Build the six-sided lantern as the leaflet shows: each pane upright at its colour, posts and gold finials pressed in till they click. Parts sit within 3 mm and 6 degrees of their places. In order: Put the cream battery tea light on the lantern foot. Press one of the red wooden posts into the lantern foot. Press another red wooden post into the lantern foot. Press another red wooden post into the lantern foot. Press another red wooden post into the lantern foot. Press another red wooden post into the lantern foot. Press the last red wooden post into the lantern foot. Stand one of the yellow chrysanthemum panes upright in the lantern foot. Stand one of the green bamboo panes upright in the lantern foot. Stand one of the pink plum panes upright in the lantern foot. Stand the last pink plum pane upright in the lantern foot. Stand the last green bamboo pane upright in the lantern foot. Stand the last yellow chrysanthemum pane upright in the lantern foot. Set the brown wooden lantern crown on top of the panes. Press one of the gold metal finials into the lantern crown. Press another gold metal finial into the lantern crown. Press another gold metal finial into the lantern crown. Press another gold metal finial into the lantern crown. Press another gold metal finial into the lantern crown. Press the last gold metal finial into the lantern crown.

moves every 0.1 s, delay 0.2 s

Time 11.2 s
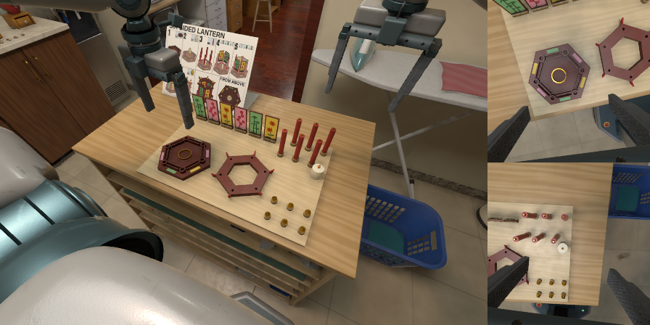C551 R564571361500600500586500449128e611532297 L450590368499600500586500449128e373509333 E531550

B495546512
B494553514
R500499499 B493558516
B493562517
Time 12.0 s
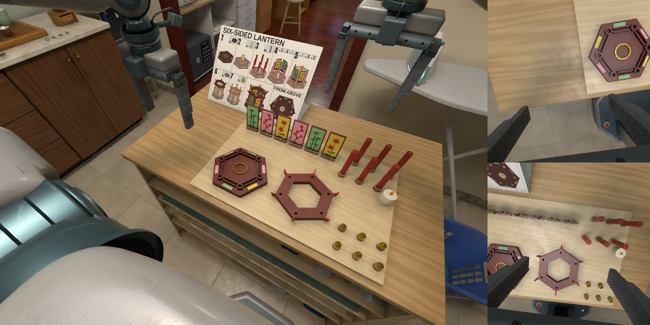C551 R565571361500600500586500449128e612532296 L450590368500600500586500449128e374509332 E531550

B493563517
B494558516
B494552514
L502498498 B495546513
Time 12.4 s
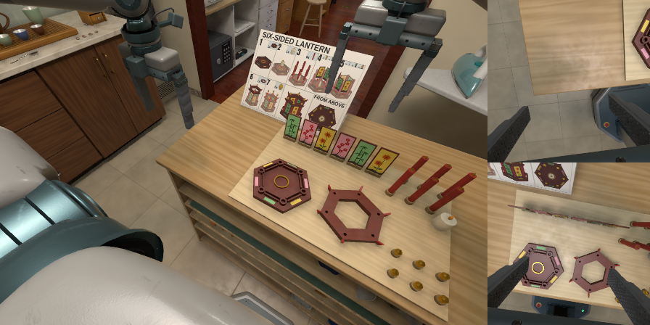C551 R565571360500600500586500449128e613532295 L451590368500600500586500449128e375509332 E531550

B496538510
B497529508
B498519506
B499510503
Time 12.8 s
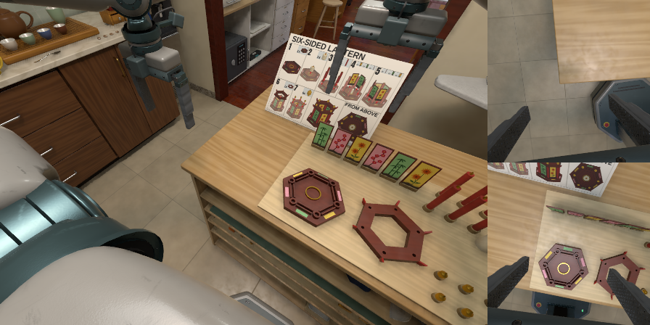C551 R566571360500600500586499449128e614532295 L451590368500600500586500449128e376508332 E531550

hold
hold
hold
hold
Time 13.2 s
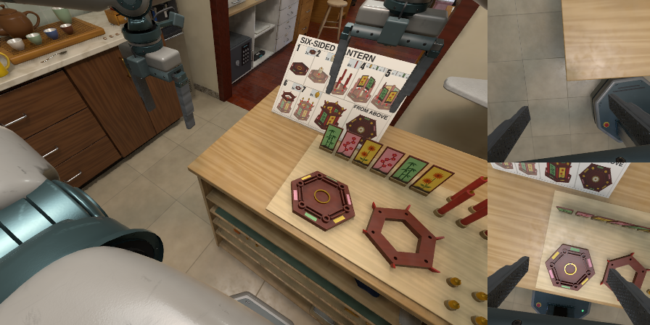C551 R566571360500600500586500449128e613532296 L451590368500600500586500449128e375508332 E531550

hold
L499499499
hold
hold
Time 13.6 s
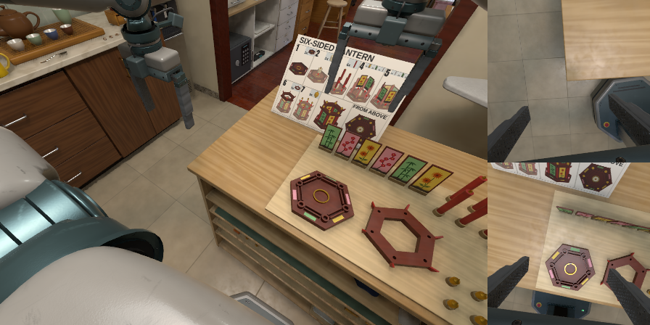C551 R565571361500600500586500449128e613532296 L450590368500600500586500449128e375509332 E531550

E496500
E477500
E446500
E410500
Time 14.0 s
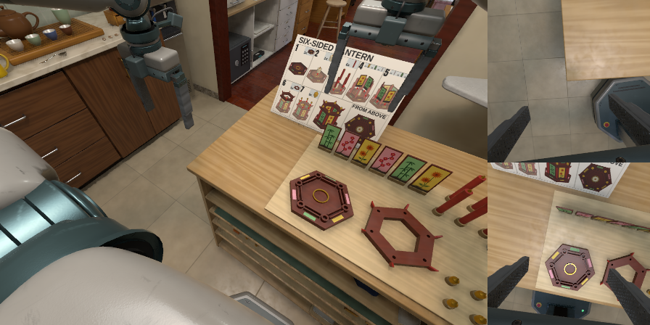C551 R562571362500600500587500451128e611532298 L448590367500600500587500451128e372509330 E530550

E383500
E372500
E379500
E403500
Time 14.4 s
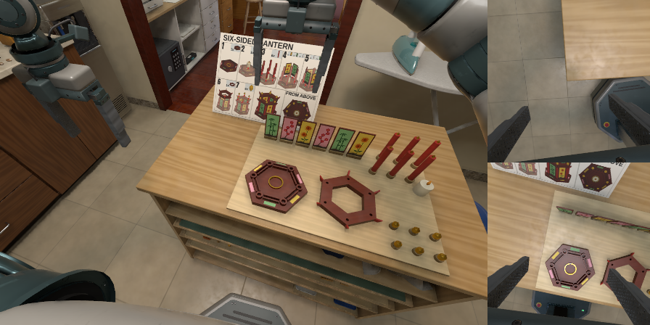C551 R515571376500600500599500483128e583532333 L406590341500600500599500484128e348509280 E510550

E438500
hold
L501499499
R501499499
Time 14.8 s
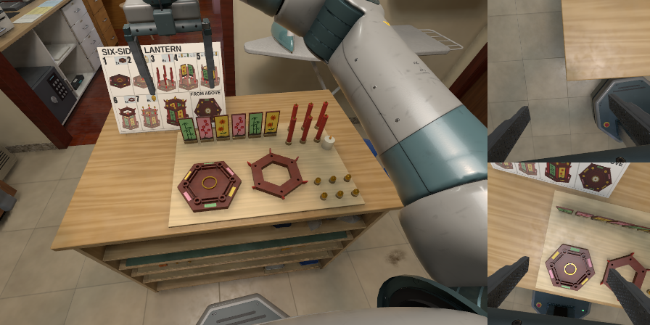C551 R459571370500600500597500524128e538532358 L372590296500600500597500524128e343509217 E486550

hold
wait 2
R515505499500500500460e516496502
R531512499500500500460e535491504
R549519500500500500460e556485504
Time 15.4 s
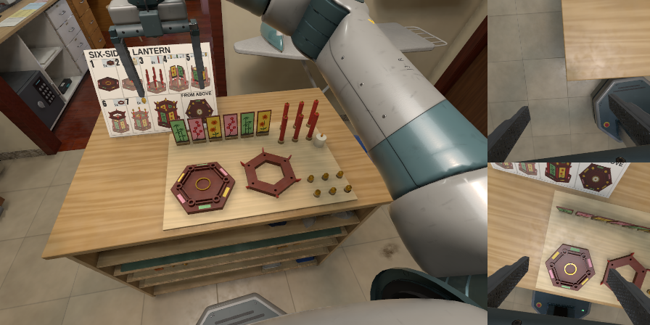C551 R457571370500600500597500525128e536532358 L371590294500600500597500525128e343509215 E486550

R559523501500500501474e566487502
R563525502
R563526503
R563526504
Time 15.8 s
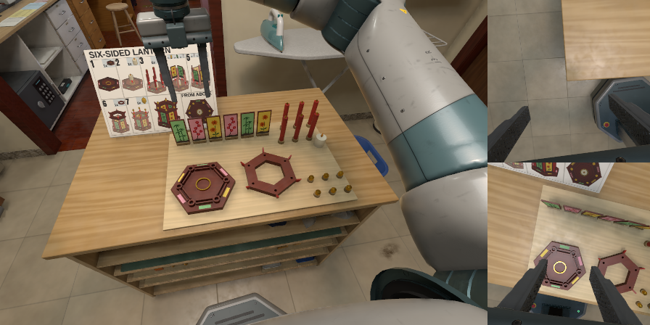C551 R472578370500600501597500525066e558528359 L371590294500600500597500525128e343509215 E486550

R563527506
R563528507
R563527509
R563527510e554518487
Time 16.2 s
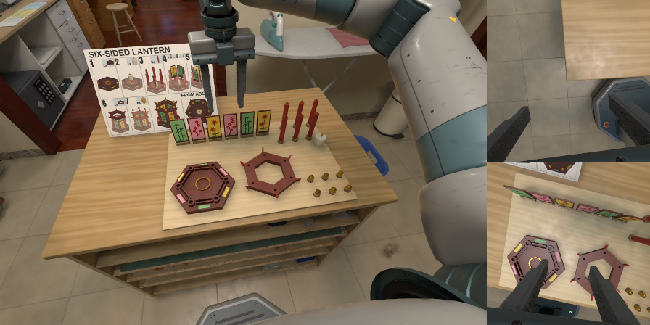C551 R491586372499600500597501525066e574533359 L371590294500600500597500525128e343509215 E486550

R563527511e553516484
R562528512
R562528512
R561528514
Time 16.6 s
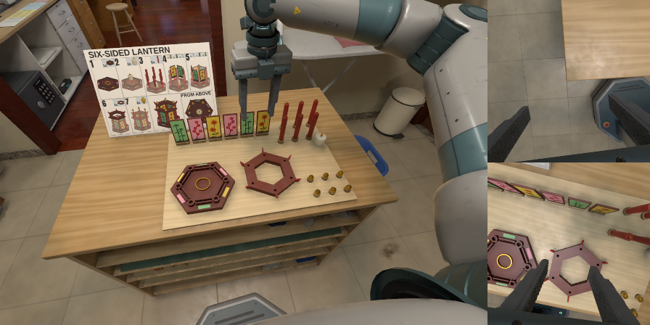C551 R514597376499600500597501525066e598541353 L371590294500600500597500525128e342509215 E486550

R561528515
R561529517
R560529517
R559529519e532512478
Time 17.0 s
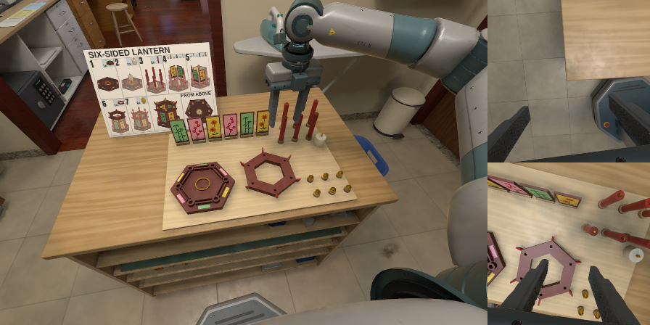C551 R532605380499600500597501525066e611546347 L371590294500600500597500525128e342509215 E486550

R558529519e528510479
R556529520e524513481 Le500499503
R551528519e520516483
R541524517
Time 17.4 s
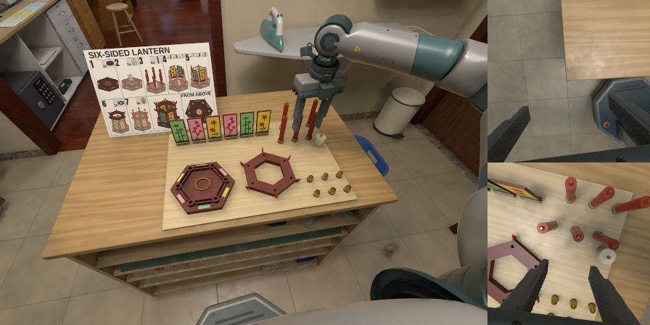C551 R554617388499600500597501525066e625552337 L371590294500600500597500525128e342509215 E486550

R530520513
R517512507
R508506503
hold
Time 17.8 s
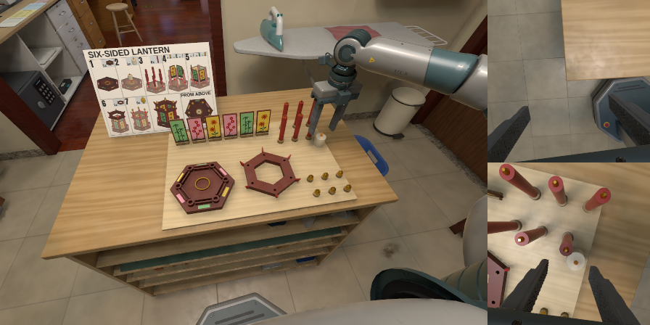C551 R568625394499600500597501525066e629555334 L370590294500600500597500525128e342509215 E486550

hold
hold
hold
hold
R500498498
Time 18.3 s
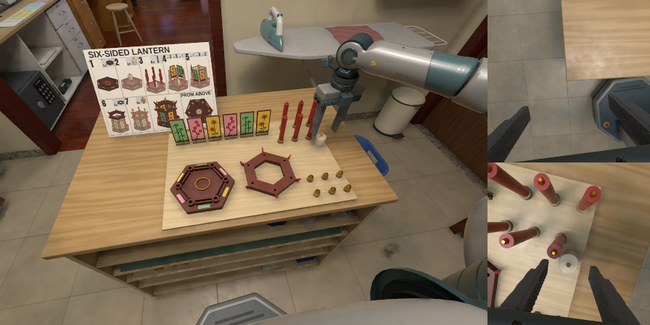C551 R569626394500600500597500525066e629555334 L371590294500600500597500525128e342509215 E486550

hold
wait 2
R499513500
R499526501
R499535500
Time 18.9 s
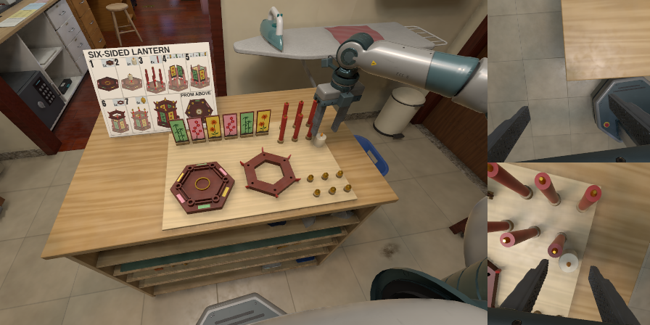C551 R569626394500600500597500525066e629555334 L371590294500600500597500525128e342509215 E486550

R499532500
R500521499
R501510499
R501502499
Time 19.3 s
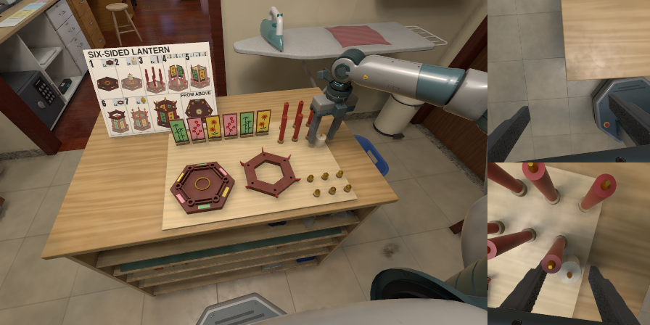C551 R568638394500600500597500525066e628560334 L371590294500600500597500525128e342509215 E486550

R501499499500500500460
R500499499500500500460
R500499500500500500460
R500499500500500500490
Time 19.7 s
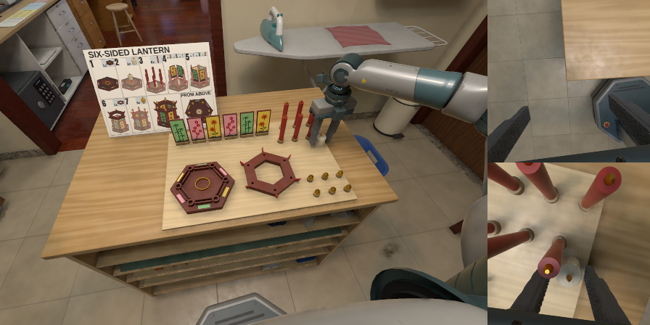C551 R569638394500600500597500525036e628560334 L371590294500600500597500525128e342509215 E486550

R499497499500500500490
R493487496500500500490
R485476492
R470470485
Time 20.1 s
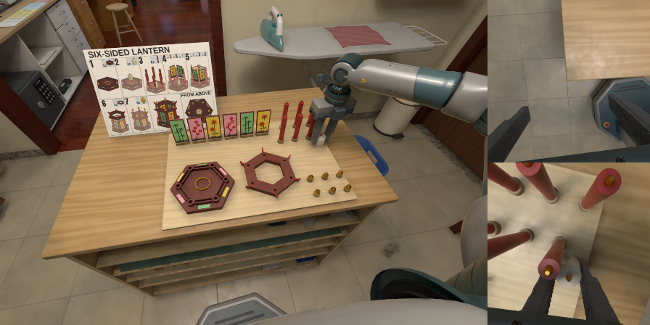C551 R568638394500600500597500525035e628560334 L371590294500600500597500525128e342509215 E486550

R456471478
R445477473e476492520
R440482471e472494522
R439487469500500500500e467496524
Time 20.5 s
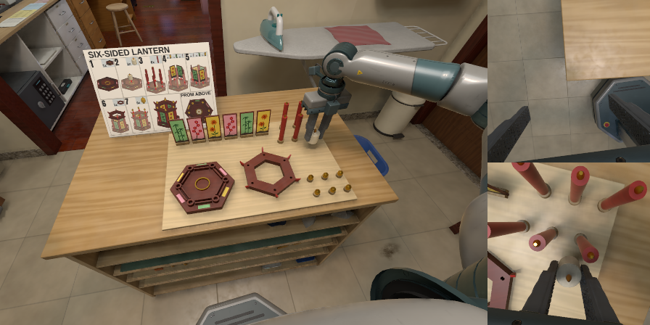C551 R555628388500600500597500525035e624557338 L370590294500600500597500525128e342509215 E486550

R438490469e465500524
R438493469e461500525
R438495470
R438496470
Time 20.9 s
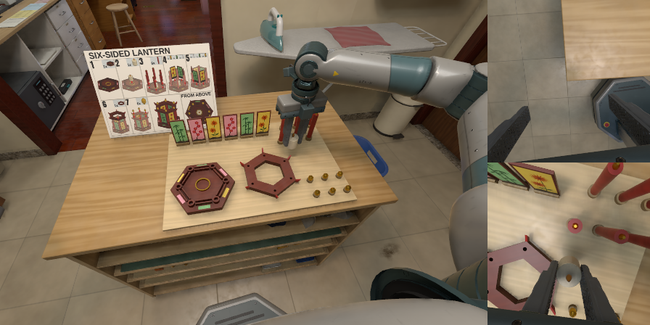C551 R534625378500600501597499525035e613557346 L371590294500600500597500525128e342510215 E486550

R438497469
R438499469
R438500469
R438501470
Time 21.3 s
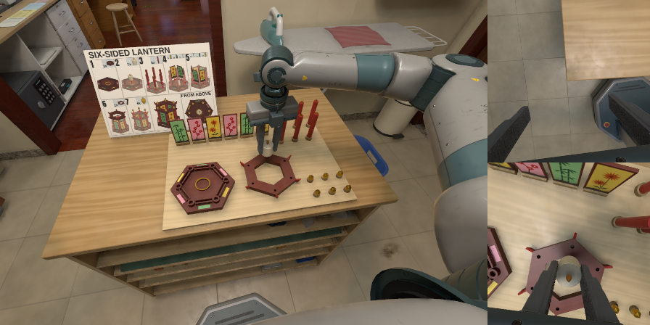C551 R513624368501600501597499525035e597557354 L371590294500600500597500525128e342509215 E486550

R439502470e439502516
R439504469
R439505470
R442505471
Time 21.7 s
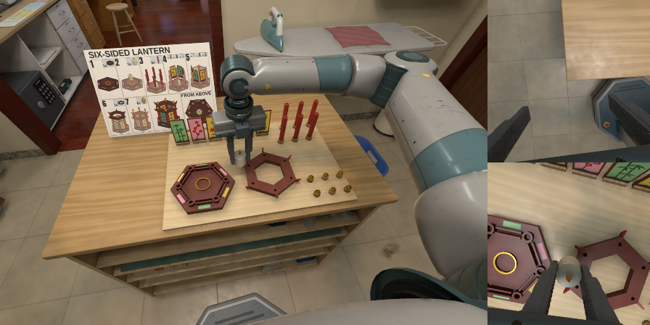C551 R492625358501600500597499525035e576558360 L371590294500600500597500525128e342509215 E486550

R447507473
R457508478
R469509483
R483506491
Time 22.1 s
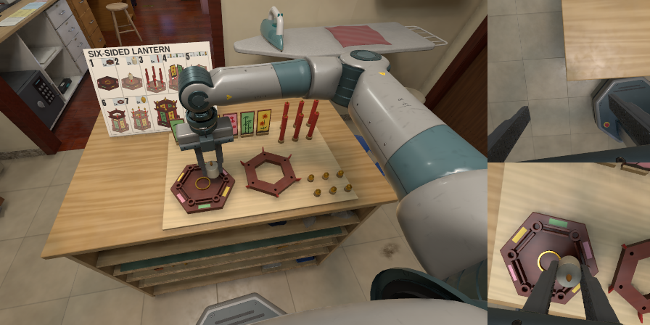C551 R473627349501600500597499525035e557560361 L371589294500600500597500525128e343509215 E486550

R493503495
hold
hold
hold
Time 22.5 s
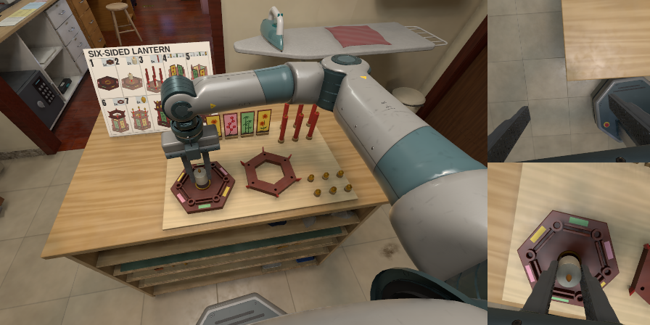C551 R468629346500600500597500525035e552561361 L371589294500600500597500525128e343509215 E486550

hold
hold
R502499500
hold
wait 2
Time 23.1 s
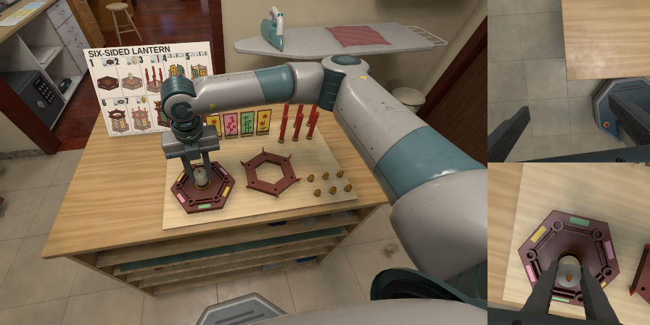C551 R468629347500600500597500525035e552561361 L371589294500600500597500525128e343509215 E486550

R502504500
R502510500
R502515500
R502515500500500500531
R501510499
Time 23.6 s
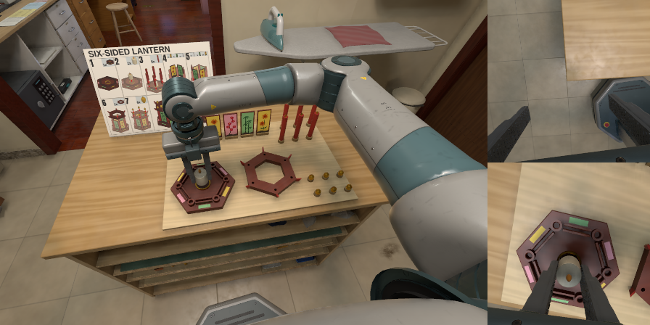C551 R469631347500600500597500525035e552563361 L371589294500600500597500525128e343509215 E486550

hold
hold
R501496499
R502482499
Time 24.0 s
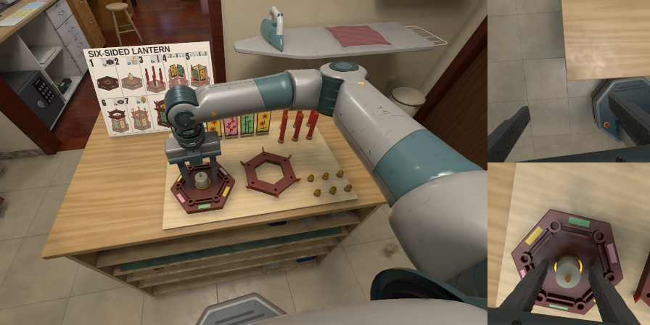C551 R469634347500600500597500525066e552565361 L371589294500600500597500525128e343509215 E486550

R502465500
R506449503
R511442507
R523444516
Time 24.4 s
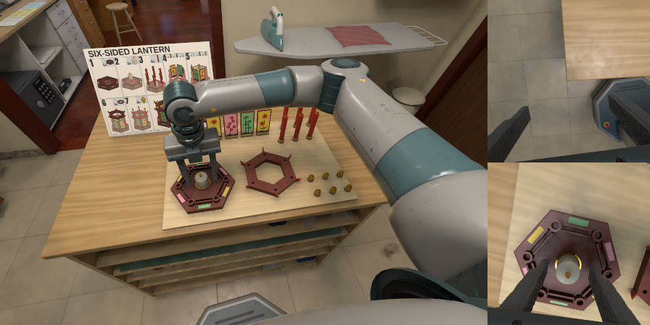C551 R469628347500600500597500525066e553559361 L371589294500600500597500525128e343509215 E486550

R534451525500500500470
R544462532
R550471536
R552480538
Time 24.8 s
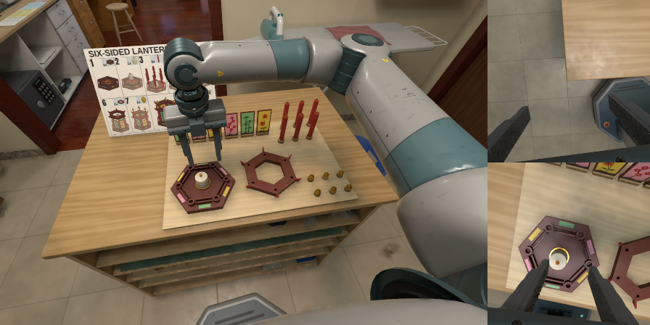C551 R477610353500600501597500525036e563549362 L371589294500600500597500525128e343509215 E486550

R553486540
R554490540e546494491
R555494541
R555497541
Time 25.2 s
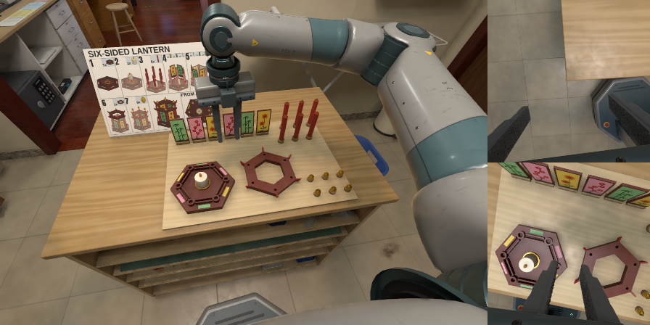C551 R494603366500600500597500525036e580547359 L371589294500600500597500525128e343509215 E486550

R556501541
R555503541
R555504540
R552507538
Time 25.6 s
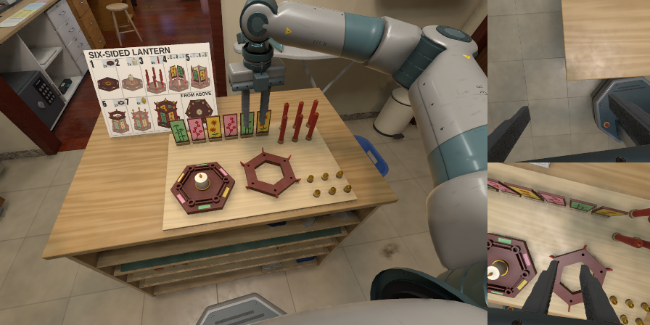C551 R512603380500600500597500525036e594547355 L371590294500600500597500525128e342510215 E486550

R548509535
R538511528
R528511521
R517508511
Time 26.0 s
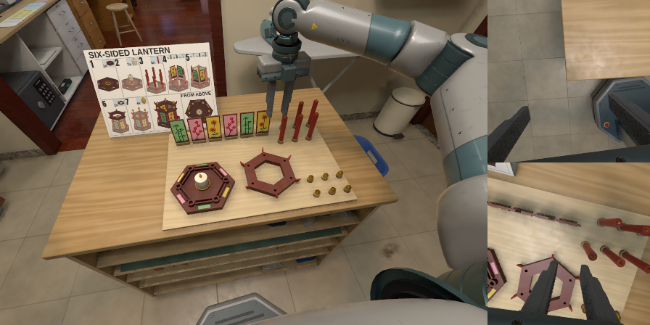C551 R527605392500600500597500525036e601549352 L371590294500600500597500525128e342510215 E486550

hold
hold
hold
R500499500500500500500
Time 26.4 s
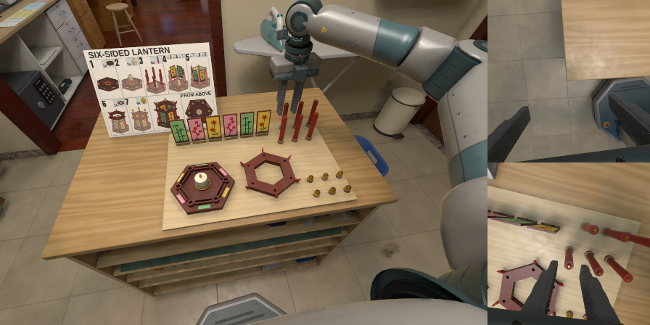C551 R534608398500600500597500525036e605551350 L371590294500600500597500525128e342510215 E486550

hold
R500507500
R500520499
R501531499
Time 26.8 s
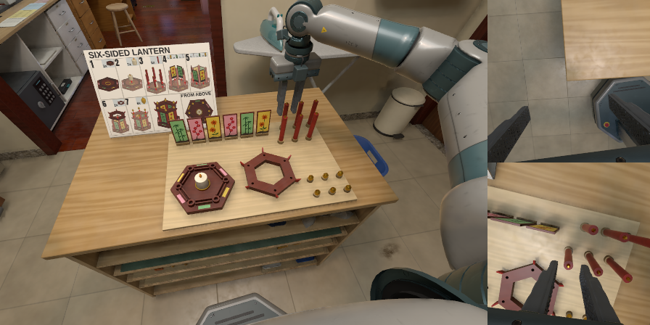C551 R534608398500600500597500525036e605551351 L371590294500600500597500525128e342510215 E486550

R501535499
R501527499
R501516499
hold
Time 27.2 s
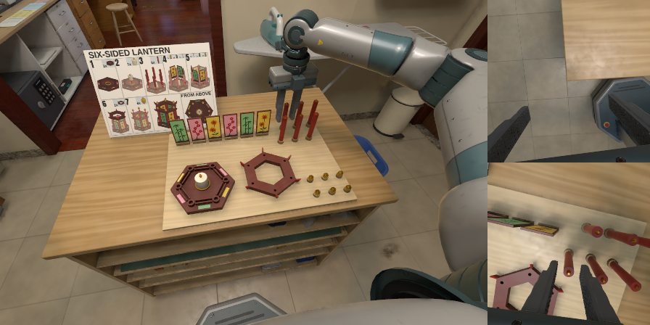C551 R534618398500600500597500525036e605556350 L371590294500600500597500525128e342510215 E486550

hold
R500500498500500500464
hold
R501499499
